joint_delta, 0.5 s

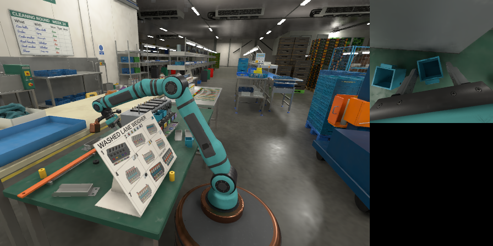R joints -57 26 85 -11 97 -20, 497 591 40, -10 -49 -87, -98 20 0, 72. Base. Camera -708 437 531, 91 -23 -34, -24 -97 2

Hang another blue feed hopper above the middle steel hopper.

R500501500500501500471 B500500500
